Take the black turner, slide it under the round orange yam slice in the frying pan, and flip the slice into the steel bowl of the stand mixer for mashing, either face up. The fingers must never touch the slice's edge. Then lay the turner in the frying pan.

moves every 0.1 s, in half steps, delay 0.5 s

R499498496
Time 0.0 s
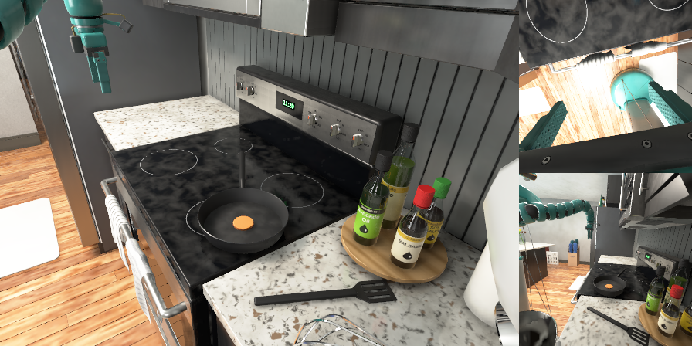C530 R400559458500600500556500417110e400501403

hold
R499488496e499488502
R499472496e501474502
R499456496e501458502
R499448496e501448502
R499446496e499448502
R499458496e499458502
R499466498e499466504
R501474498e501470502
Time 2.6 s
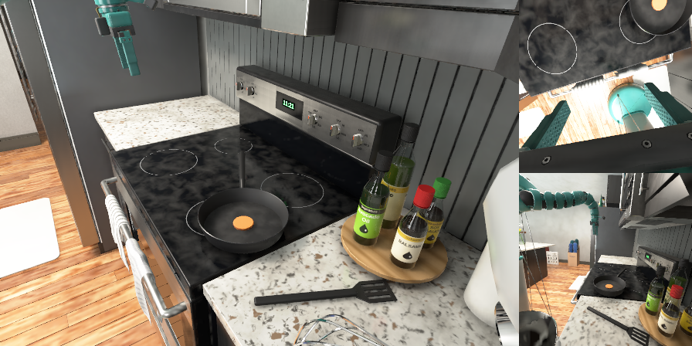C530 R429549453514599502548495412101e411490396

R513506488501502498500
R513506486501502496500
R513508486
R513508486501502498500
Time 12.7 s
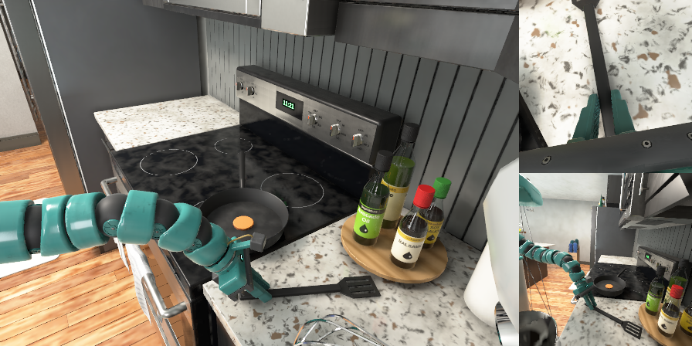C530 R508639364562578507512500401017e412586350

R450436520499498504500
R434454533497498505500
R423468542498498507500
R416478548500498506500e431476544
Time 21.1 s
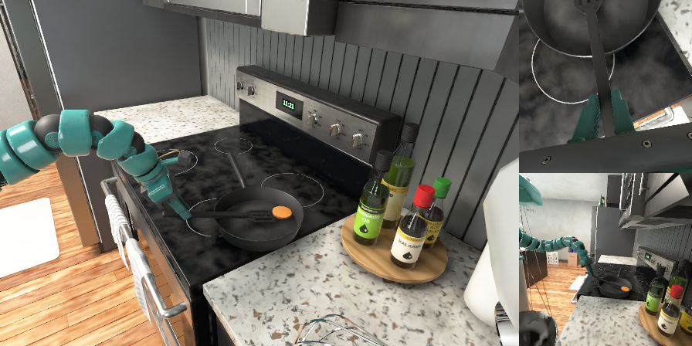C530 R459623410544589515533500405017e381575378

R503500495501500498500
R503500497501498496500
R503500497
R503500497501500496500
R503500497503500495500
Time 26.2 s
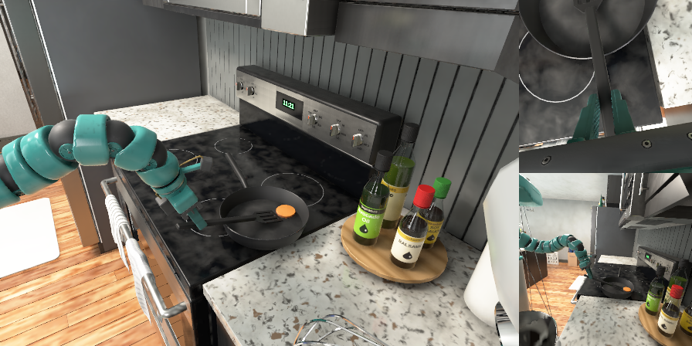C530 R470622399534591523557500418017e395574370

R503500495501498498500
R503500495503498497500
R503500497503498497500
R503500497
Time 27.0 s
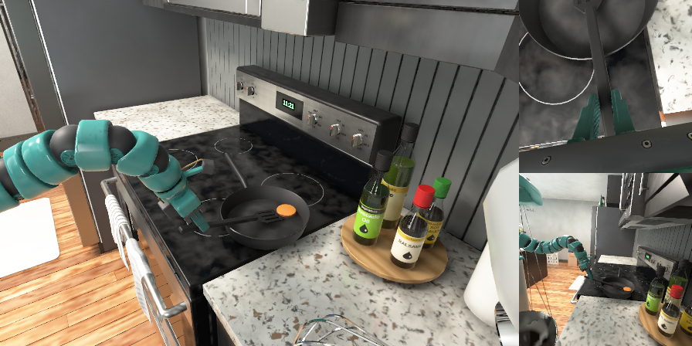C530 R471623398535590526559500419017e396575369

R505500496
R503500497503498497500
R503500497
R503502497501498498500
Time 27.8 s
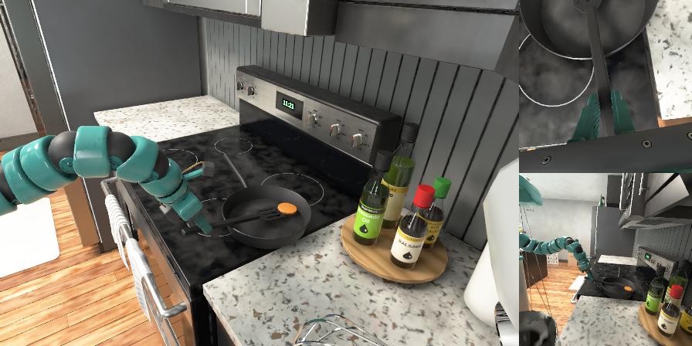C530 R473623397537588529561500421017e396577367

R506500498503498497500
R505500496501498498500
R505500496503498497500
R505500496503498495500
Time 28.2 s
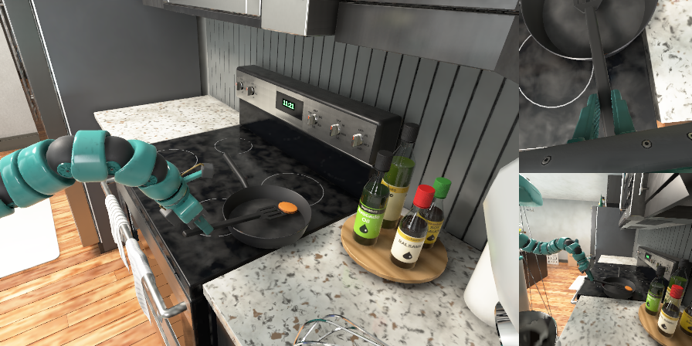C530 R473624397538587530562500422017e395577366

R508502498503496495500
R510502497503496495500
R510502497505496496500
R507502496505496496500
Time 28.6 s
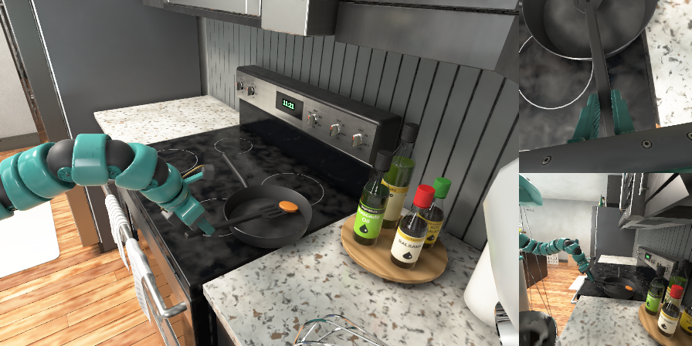C530 R474624397539586532564500423017e396578365

R509502495503496495500
R510504497503496495500
R510504499505496496500
R513504501505496496500
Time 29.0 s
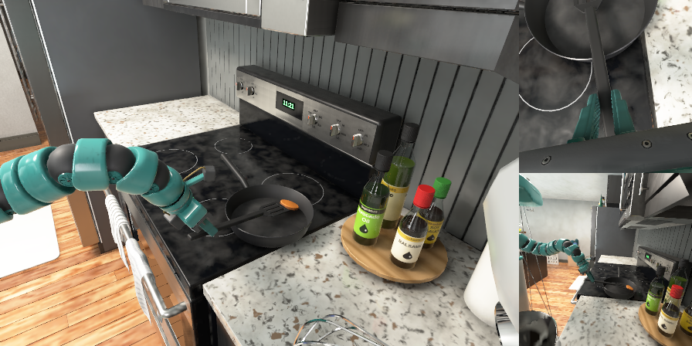C530 R476624397541584535565500424017e396579364

R511502503505498495500
R509500504505500495500
R507500504
R505500505
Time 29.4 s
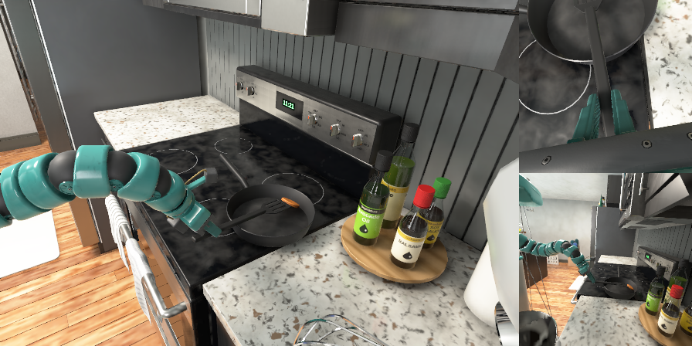C530 R478625396542582538568500426017e397580362

R503500503502498499500
hold
hold
R499490496495500504500
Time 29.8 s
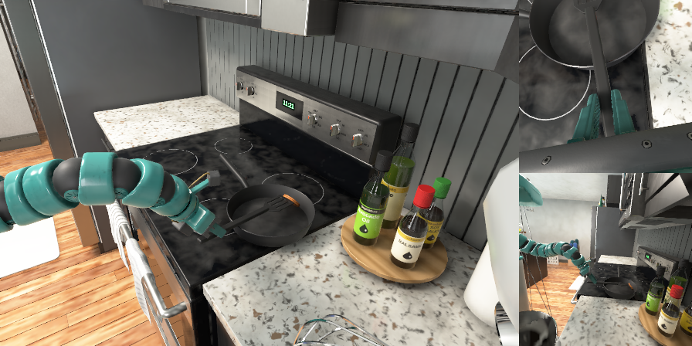C530 R481626398544579542569500428017e399582361

R501484498488500510500
R502484501489500513500
R507488502491500511500
R507496504491500511500
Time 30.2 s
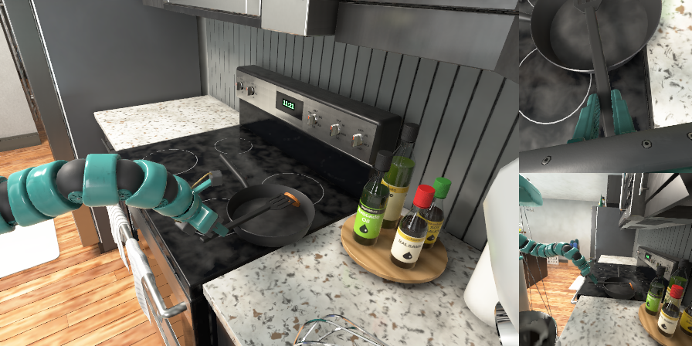C530 R482626399544579543570500428017e399582361

R512498507492500508500
R520498511495500505500
R519504516
R519504516
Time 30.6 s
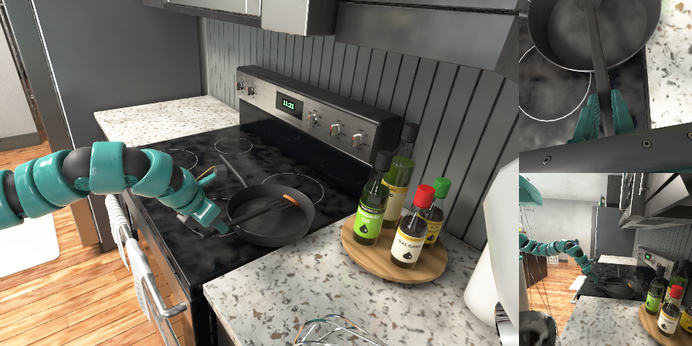C530 R482623399538585537569500428017e405577363

R516502512
R508502506503500495500
R502500501507500494500
R501500502510500491500
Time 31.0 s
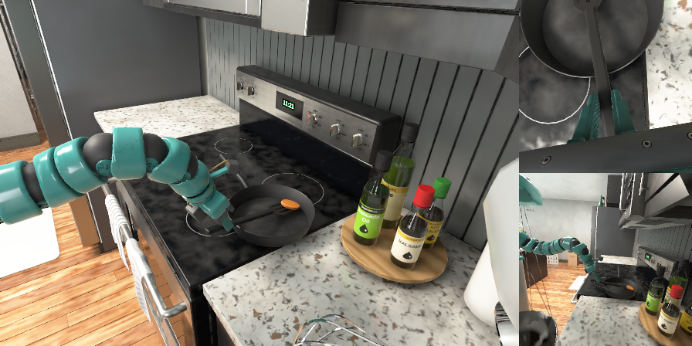C530 R485624401532589532570500428017e413574363

R502498501511500489500
R504498501515500486500
R505500503514500484500
R501502502514502484500
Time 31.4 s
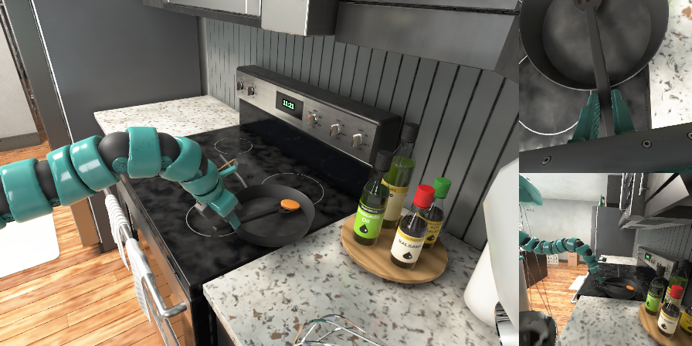C530 R488625404534588532570500428017e415573363

R502498501514502484500e470514498
R501496498510500491500
R499498496
hold
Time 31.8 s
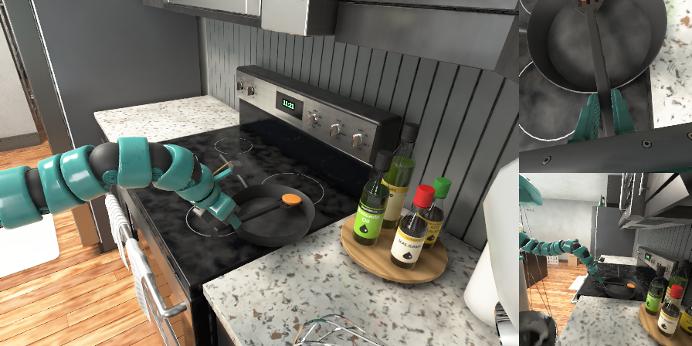C530 R489625404540583539570500428017e411577361

hold
R498498494501502498500
R497494488501504498500
R492490479501508498500
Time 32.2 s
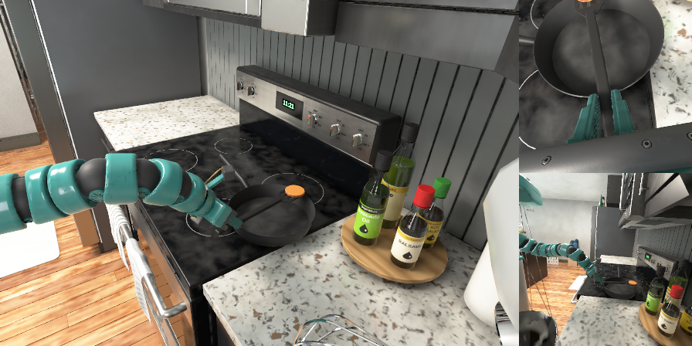C530 R490625405548574546569500428017e405580361

R492488471503512497500
R490486463505516495500
R490484455505518495500
R488484451503520495500
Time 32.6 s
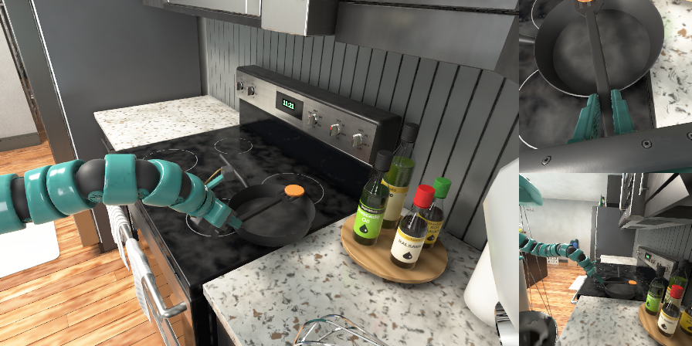C530 R489625404549574546569500427017e404581361

R491482453502522493500
R490478451502524493500
R487478452503524495500
R488474449503526497500
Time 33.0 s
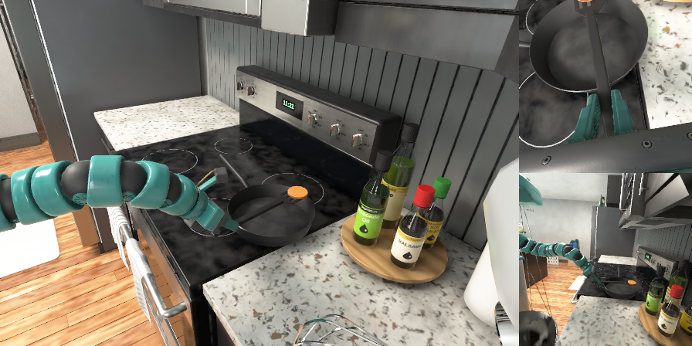C530 R488622398555571543561500421017e396581361

R490474449501528498500
R491470446499530498500
R490470449499530498500
R491468453499530498500
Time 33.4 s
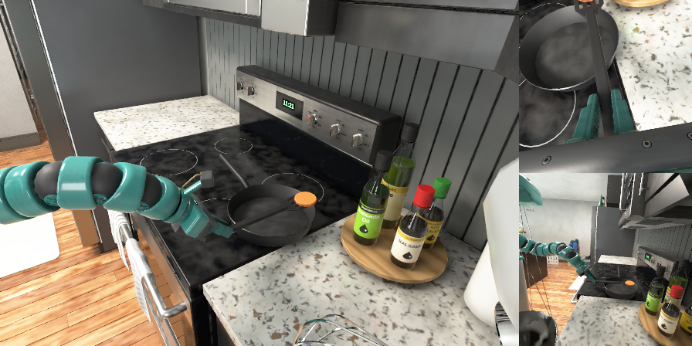C530 R485618388564568535547500412017e388581362

R493468452499530498500
R495466454499530498500
R496466455499530498500
R498466457499532498500
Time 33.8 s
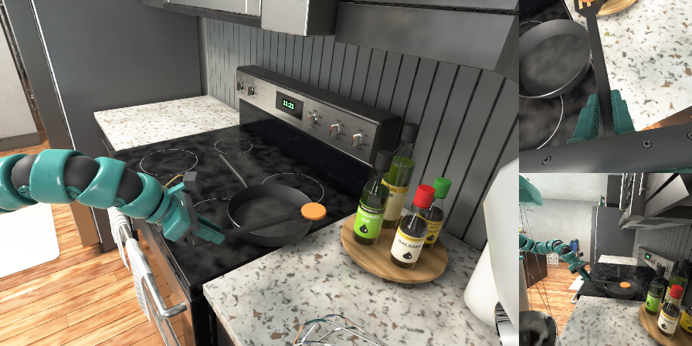C530 R483613378570568523531500405017e383579364

R500470456499532498500
R503472458500532500500
R507472457500532500500
R510472456499532498500
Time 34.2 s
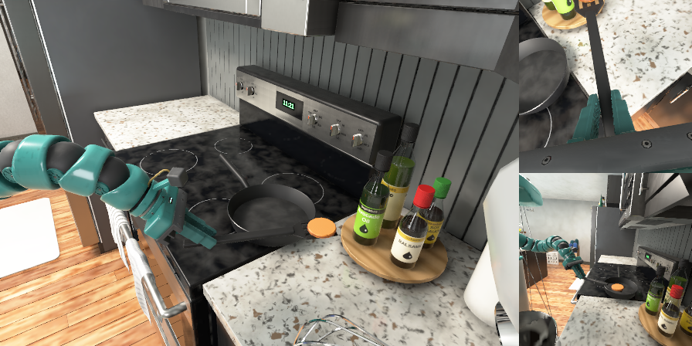C530 R481606367574568505507500400017e380574368

R511478457500532500500
R514484454500534500500
R518486453502534499500
R521490450502534499500
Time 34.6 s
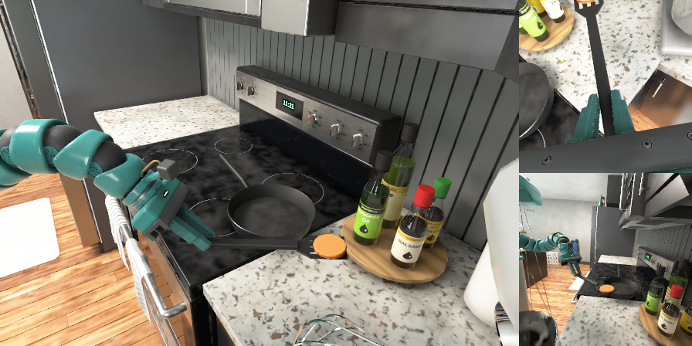C530 R481600358573568487483500402017e383573370

R524496452500534500500
R523500450501534502500
R527494447502534501500
R527494447505532503500
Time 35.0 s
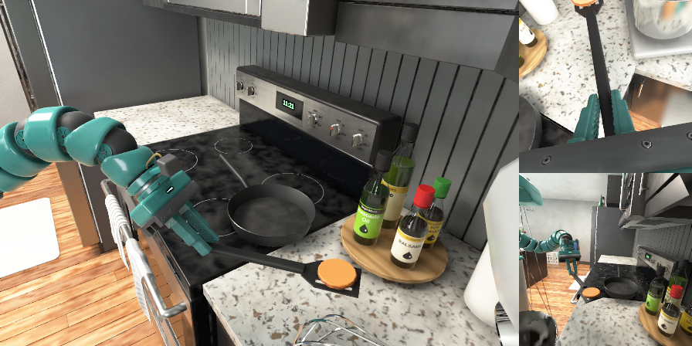C530 R484595349567568469459500409017e391573370

R528492451505530505500
R523490456508526506500
R518492466510518507500
R510492476514512506500
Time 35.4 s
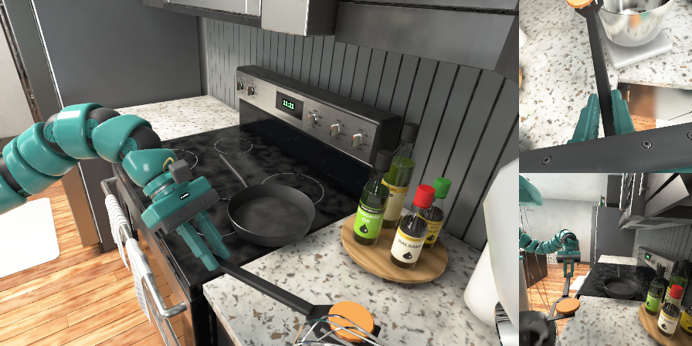C530 R489595341558568456439500421017e401573368

R508490485518506503500
R504492493520504498500
R501492498521504492500
R501490498522506483500
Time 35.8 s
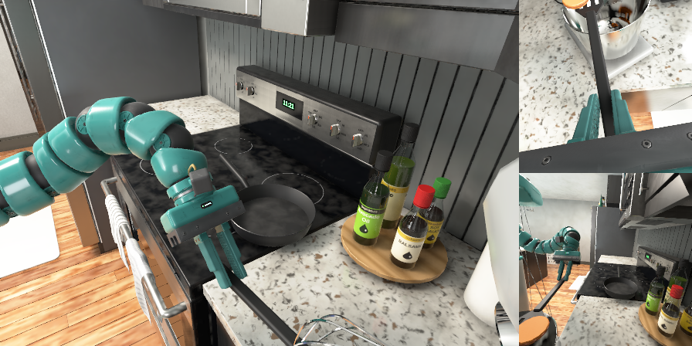C530 R495593330544572447423500437017e416569364

R501490498525506477500
R501490498525506472500e468502497
R503488497525508470500e465500500
R499492496525508472500
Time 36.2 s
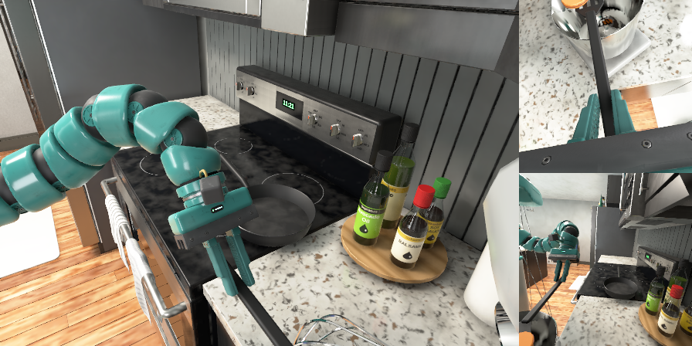C530 R497592327539581455418508443017e422563359

R499490496525508472500
R499488496525508472500e469512494
R499490496525508472500
R499490496525508472500
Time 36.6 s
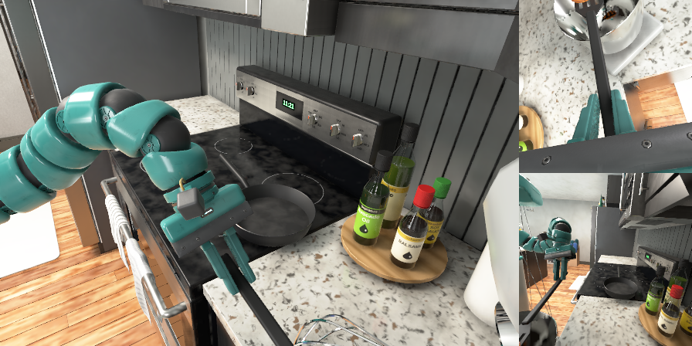C530 R498590327550580467419529449017e418563358

R498490494525508472500
R498492492525508472500e465514493
R496494493524508473500e468526488
R496492493521506478500e471518492
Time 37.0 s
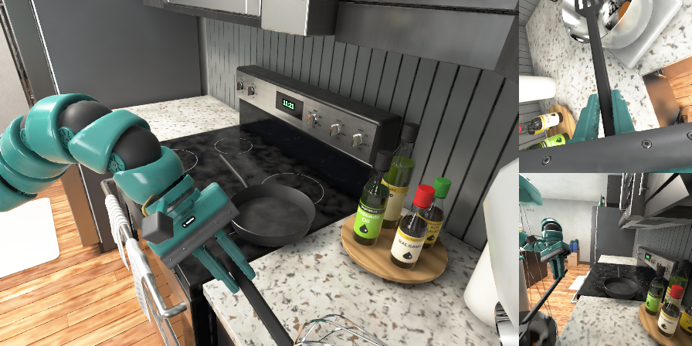C530 R498587326565573480426556464017e408565357

R494496493516504483500e476510496
R498494494511504487500e484510496
R499496498506504492500e492516494
R498500499503502495500
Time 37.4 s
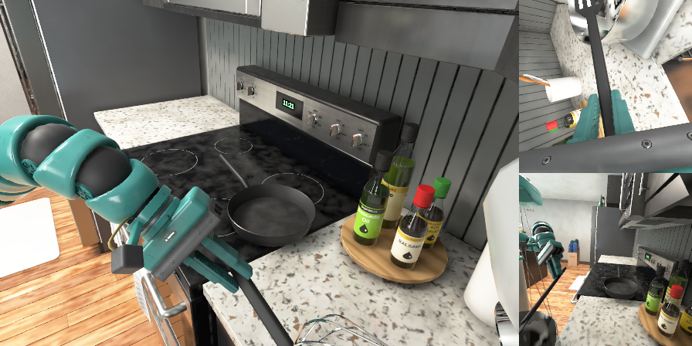C530 R498586326577563488436574478017e402566356

hold
hold
R499498498
hold
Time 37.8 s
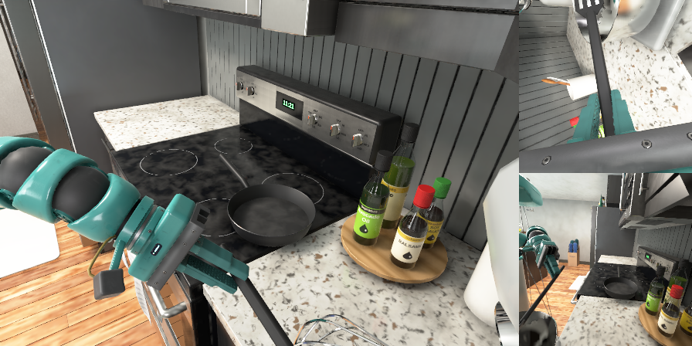C530 R497584324585552492447584491017e397570354

R497494503493498504500
R494490510484496509500
R490482517471492516500
R486476523462490521500
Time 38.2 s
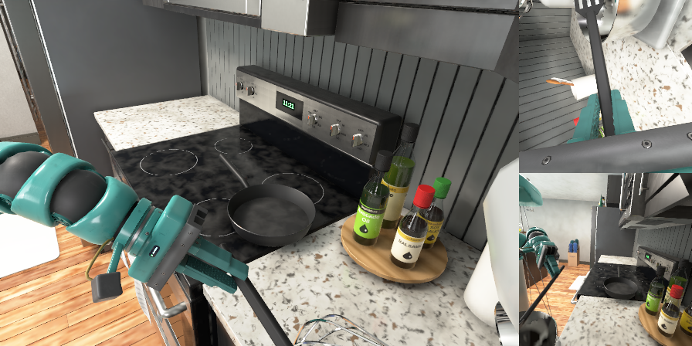C530 R497585325585551492448585492017e396571354

R484480533458484522500
R486494546461478523500
R488504560463470525500
R490512567467466524500
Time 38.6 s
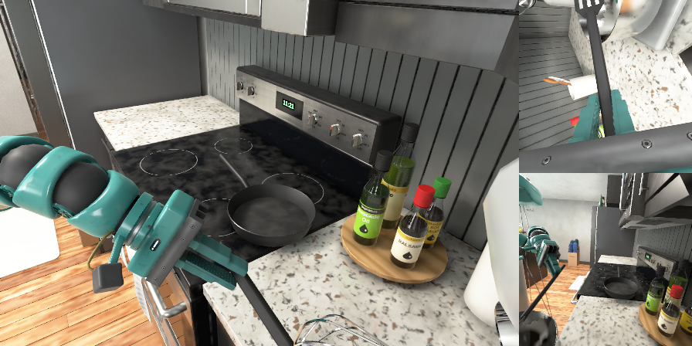C530 R496583326583555490444581484017e398570356

R488514570469464523500
R489510572471462523500
R488510570471464523500e512480534
R488512570470464521500e504474543
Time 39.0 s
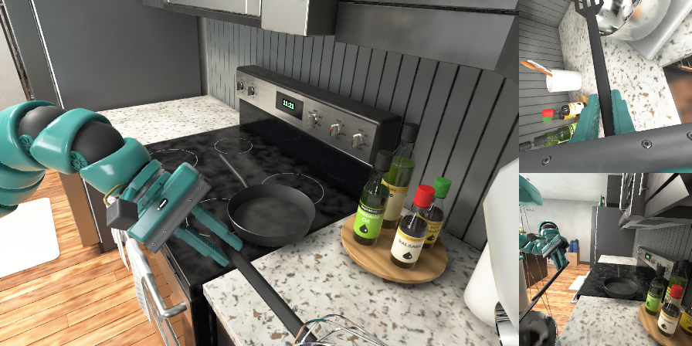C530 R494580335575564483436562454017e402570360

R486520568468464519500e497484540
R485528566469466517500
R484532563473468514500
R484536563478468510500
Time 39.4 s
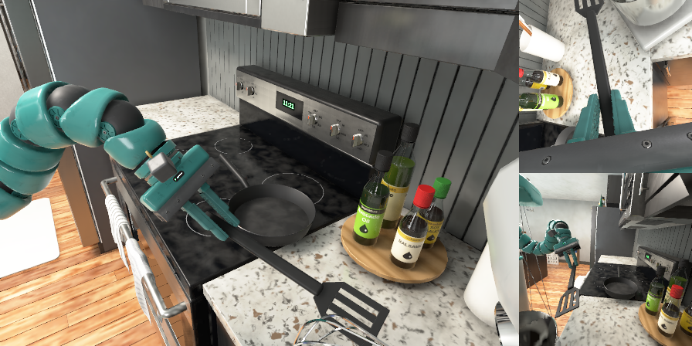C530 R492583349568572486443540429017e404569363

R484538563485468506500
R482536561495470504500
R482538561498470499500
R484536563500470494500
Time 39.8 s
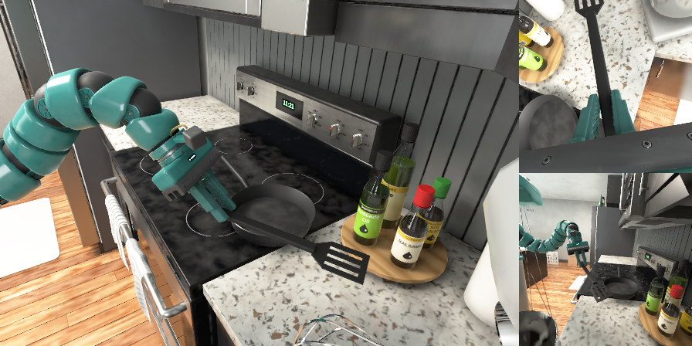C530 R489587364561578485460513409017e404566371

R489532565503470487500
R495530566501470481500
R508530566502472477500
R523528566506476476500
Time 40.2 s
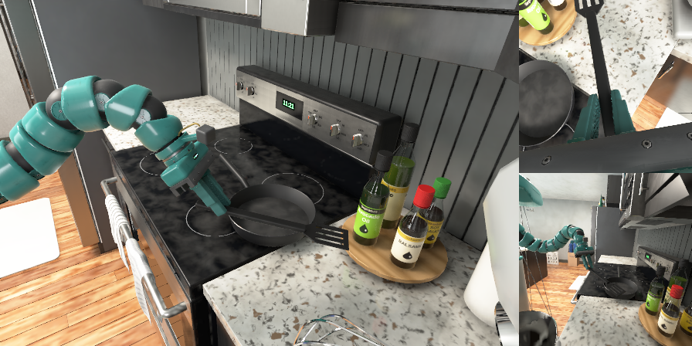C530 R486595378559580489482500402017e400569374

R540524568508478475500
R549522571508478475500
R555520572507478473500
R557520571508480475500
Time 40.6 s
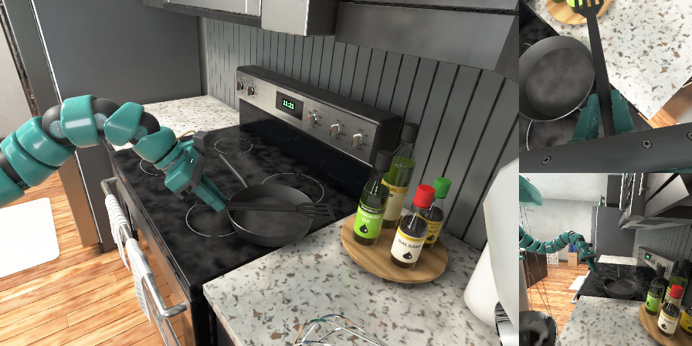C530 R484604395568573504507499400017e391577374

R551528565509482479500
R544534552507484481500
R525546530505488488500
R505556509503494495500
